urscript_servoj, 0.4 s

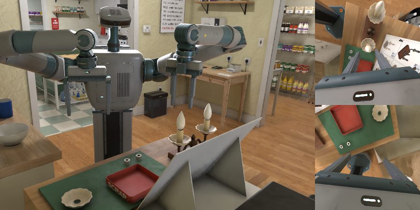R joints 114 34 -90 112 -67 94 -100, 507 -126 1132, 0 0 -100, 0 -100 0, 128. L joints -54 138 75 107 118 -92 -154, 537 221 1161, 0 -1 -100, 59 80 -1, 59. Torso joints 686. Base. Camera 1479 -106 1473, -92 23 -31, 23 97 4
servoj([1.9901, 0.5879, -1.5747, 1.9628, -1.1625, 1.6472, -1.7515]) # right
rq_move(0) # right
servoj([-0.9461, 2.4019, 1.3161, 1.8696, 2.0560, -1.6082, -2.6963]) # left
rq_move(137) # left
set_torso([0.686])
set_base([0.000, 0.000, 0.0000])

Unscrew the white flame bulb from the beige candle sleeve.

servoj([-0.9659, 2.3963, 1.3024, 1.8867, 2.0344, -1.5825, -2.6923]) # left
rq_move(151) # left
set_base([0.000, 0.000, -0.0001])
